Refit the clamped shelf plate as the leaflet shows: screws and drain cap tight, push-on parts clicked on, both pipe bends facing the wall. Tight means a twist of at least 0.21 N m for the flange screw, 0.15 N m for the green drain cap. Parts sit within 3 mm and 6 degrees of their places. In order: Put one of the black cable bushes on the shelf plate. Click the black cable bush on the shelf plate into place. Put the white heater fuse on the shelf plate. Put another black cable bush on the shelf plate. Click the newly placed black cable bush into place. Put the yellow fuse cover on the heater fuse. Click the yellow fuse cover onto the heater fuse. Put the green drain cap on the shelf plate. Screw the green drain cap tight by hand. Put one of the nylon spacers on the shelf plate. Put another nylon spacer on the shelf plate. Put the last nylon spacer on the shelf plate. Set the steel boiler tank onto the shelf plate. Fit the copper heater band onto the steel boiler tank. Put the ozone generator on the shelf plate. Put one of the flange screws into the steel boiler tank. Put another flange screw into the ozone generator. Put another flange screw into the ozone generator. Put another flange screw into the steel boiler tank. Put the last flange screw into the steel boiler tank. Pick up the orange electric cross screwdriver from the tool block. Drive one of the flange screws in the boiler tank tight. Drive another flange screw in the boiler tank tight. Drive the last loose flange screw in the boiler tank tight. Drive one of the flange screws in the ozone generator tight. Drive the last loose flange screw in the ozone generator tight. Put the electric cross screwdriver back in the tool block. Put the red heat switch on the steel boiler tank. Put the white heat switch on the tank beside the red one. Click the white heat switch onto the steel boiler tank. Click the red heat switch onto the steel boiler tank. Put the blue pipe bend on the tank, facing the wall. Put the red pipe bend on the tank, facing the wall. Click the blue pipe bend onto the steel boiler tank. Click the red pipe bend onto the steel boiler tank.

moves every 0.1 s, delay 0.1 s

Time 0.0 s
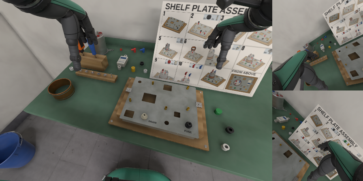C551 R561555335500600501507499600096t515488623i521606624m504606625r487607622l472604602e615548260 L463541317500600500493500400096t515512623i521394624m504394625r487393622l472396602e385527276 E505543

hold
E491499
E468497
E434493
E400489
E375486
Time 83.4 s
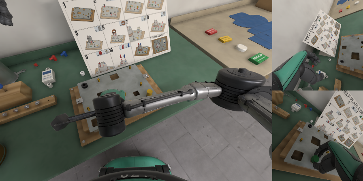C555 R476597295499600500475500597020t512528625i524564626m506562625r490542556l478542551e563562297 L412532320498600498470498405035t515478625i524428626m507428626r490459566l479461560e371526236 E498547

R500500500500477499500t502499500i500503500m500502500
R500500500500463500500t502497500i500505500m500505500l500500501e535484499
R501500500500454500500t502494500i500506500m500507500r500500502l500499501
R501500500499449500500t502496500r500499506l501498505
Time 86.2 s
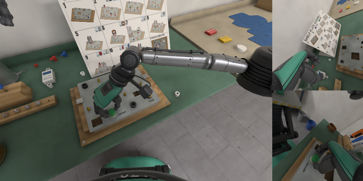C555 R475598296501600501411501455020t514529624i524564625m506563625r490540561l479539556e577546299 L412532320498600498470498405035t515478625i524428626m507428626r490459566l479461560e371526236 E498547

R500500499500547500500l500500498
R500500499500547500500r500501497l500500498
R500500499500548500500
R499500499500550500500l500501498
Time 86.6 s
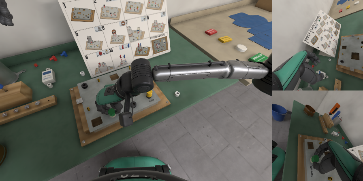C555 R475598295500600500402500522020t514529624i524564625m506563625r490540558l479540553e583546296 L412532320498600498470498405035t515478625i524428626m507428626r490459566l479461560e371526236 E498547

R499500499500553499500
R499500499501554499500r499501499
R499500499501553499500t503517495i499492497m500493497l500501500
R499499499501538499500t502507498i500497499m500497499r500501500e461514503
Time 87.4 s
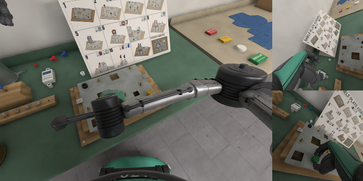C555 R475598295499600500474500597023t512527624i524565625m506565625r491541557l478541551e563559298 L412532320498600498470498405035t515478625i524428626m507428626r490459566l479461560e371526236 E498547

R500500500500464499500t501496500i500505500m500505500l501500501
R501500501499454499500t502495500i500505500m500506500r499500503l501498502e540480496
R501500501499449500500m500504500r499499503l501499505
R501500501499447501500t501499500r499501505
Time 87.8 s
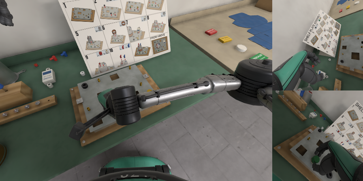C555 R475598295501600500433501574032t514523624i524570625m506569625r491541558l479540552e575553297 L412532320498600498470498405035t515478625i524428626m507428626r490459566l479461560e371526236 E498547

R500500500499448501500r500500505l500500503e518475499
R500499501499451501500r500500504l500500502
R499498501499453501500r500499503l500500502
R499499501499453501500
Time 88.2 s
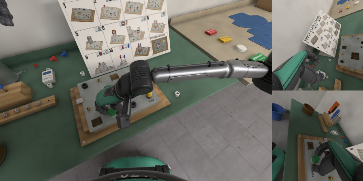C555 R475598295501600500400501509034t515522624i524571625m506571625r490540564l478539557e583544297 L412532320498600498470498405035t515478625i524428626m507428626r490459566l479461560e371526236 E498547

R499499500499452501500r500500501l500500502
R500499499499450500500
R499500499499447500500e461506511
R499500500499446500500l501500500
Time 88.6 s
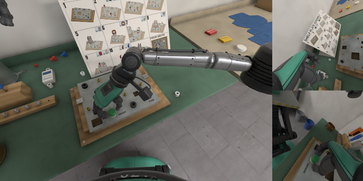C555 R475598295500600500418500443034t515522624i524571625m506571625r490540566l478539559e575546299 L412532320498600498470498405035t515478625i524428626m507428626r490459566l479461560e371526236 E498547

R499499500500446500500
R500499499500446500500t500503500i499497500m500496500e450496505
R501500499500446500500t500504500i499496500m500495500
R501500500500453499500t500504500i500496500
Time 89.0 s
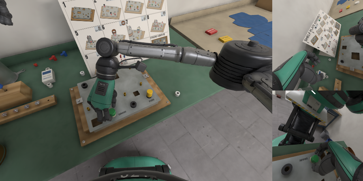C555 R475598295500600499483499402033t515522624i524570625m506570625r490540566l479539559e556546302 L412532320498600498470498405035t515478625i524428626m507428626r490459566l479461560e371526235 E498547

R500500500501474499500t500504500i500496500m500495500
R500500501501500499500t500503500i500496500m500495500e498497501
R501501501501527499500t500503500i500501500m500495500e522502501
R501501501501545500500t500499500i500501500m500495500
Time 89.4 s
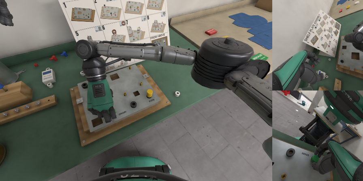C555 R475598295500600499521499402023t515527624i524566625m506564625r490540566l479539559e546544303 L412532320498600498470498405035t515478625i524428626m507428626r490459566l479461560e371526236 E498547

R501501501501552500500t501504499i500497499m500498499e548504498
R501500501500554500500t502512497i499493498m500495497r500500497l500500498
R501500501500554500500t503519495i499490498m500492496
R501500501500554501500t503519495m500491496r500500497l501500497e547495490
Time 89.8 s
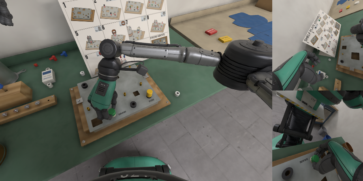C555 R475598295501600500453501412020t514528624i524565625m506562625r490540565l479539559e563546302 L412532320498600498470498405035t515478625i524428626m507428626r490459566l479461560e371526236 E498547

R501500500501553501500i499491498m500490496r500500497
R501499499501551501500i498490497m499490496r500500497l501501498
R501500499500549501500r500500497l500500498e524495492
R500500498500546501500t503518494r500500497l500500498e515516490
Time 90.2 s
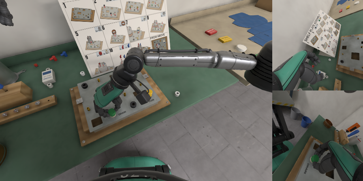C555 R475598296501600500405501468019t514529624i524564625m506562625r490540561l479539556e579543299 L412532320498600498470498405035t515478625i524428626m507428626r490459566l479461560e371526236 E498547

R500499498500532501500e507523491
R500499499500514501500m500491496r500501497l500501498
hold
hold
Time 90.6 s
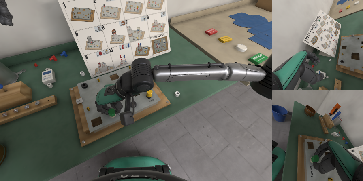C555 R475598295500600499401500513018t514529624i523564625m506561625r490540558l479540553e584548295 L412532320498600498470498405035t515478625i524428626m507428626r490459566l479461560e371526235 E498547

R500500498500522499500i499491497r500501499l500501499e496514498
R500500497500543499500
R500500497501553500500
R499500497501554500500r499501499l500501499
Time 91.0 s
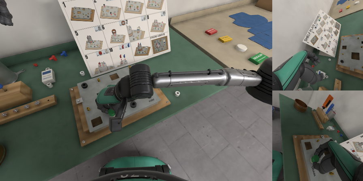C555 R475598295501600499409501541018t514529624i524563625m506562625r490541557l478541552e582552295 L412532320498600498470497405035t515478625i524428626m507428626r490459566l479461560e371526235 E498547

R499499498501554500500
R499499498501550499500t504514496i499493498m500493497e452519503
R499499498501534499500t501505499i500498499m500498499r501500500l500499500
R499499499501515500500t500499500i500501500m500501500r501499501l500499501
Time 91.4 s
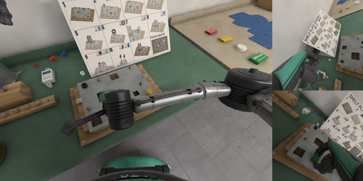C555 R476598295500600499462501593019t514529624i524564625m506562625r490542556l478542551e567562296 L412532320498600498470497405035t515478625i524428626m507428626r490459566l479461560e371526236 E498547

R499499499501500500500i500501500m500501500
R499499500500489500500t501498500i500502500m500501500
R499500500500474500500t501498500i500502500m500502500
R499500500500462500500t501495500i500505500m500507500r500500501l501500501e536483499
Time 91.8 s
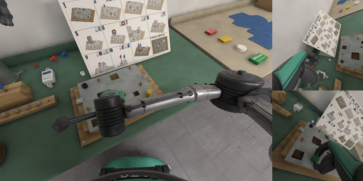C555 R475598295500600500468500595023t513527624i524566625m506564625r491541557l478541552e565562296 L412532320498600498470498405035t515478625i524428626m507428626r490459566l479461560e371526236 E498547

R500500500499453500500t501495500m500508499r500498503l501498503
R501499500499449500500t501497500m500505500r499499506l501498503
R501499501499448501500r499500504l500499506
R500499501499448502500r500500503l500500504e517476501
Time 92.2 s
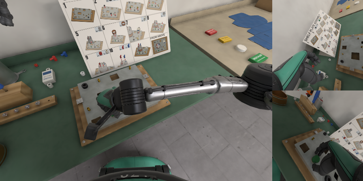C555 R475599295501600500418501557034t514522624i524570625m506572625r490540560l479539554e579555295 L412532320498600498470498405035t515478625i524428626m507428626r490459566l479461560e371526236 E498547

R499499501499449501500i500501500r500500502l500500503
R499499502499451501500r500500502
R499499501499450501500r500500502l501500501
R500498501499448501500r500500502
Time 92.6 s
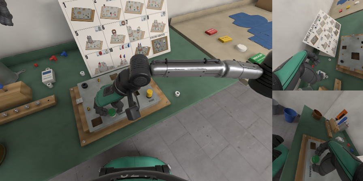C555 R475598295501600500401501487034t514522624i524571625m506572625r490540564l478539559e582547297 L412532320498600498470498405035t515478625i524428626m507428626r490459566l479461560e371526236 E498547

R500498500500446501500e465503511
R499499499500446500500
R499500499499446500500
R500500499499446500500m500499500e450496507
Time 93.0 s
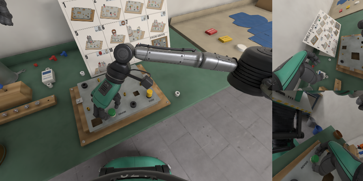C555 R475598295500600501438500422035t514522624i524571625m506572625r490540566l479539559e568548300 L412532320498600498470498405035t515478625i524428626m507428626r490459566l479461560e371526236 E498547

R500500499500446500500t501504500i500496500m500495500
R500500500501446499500
R500500500501462499500m500495500
R500500501501486499500t500503501i500496501m500495500
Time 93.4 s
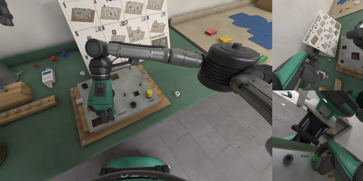C555 R475598295499600499512500401028t515525624i524568625m506568625r490540566l479539559e548547302 L412532320498600498470498405035t515478625i524428626m507428626r490459566l479461560e371526236 E498547

R502501501501515499500m500495500e511500501
R502501500500538499500t500504500m500495500
R501501501500550500500i499501500m500500499e544506499
R501501501501553500500t501508498i499495498m500496498
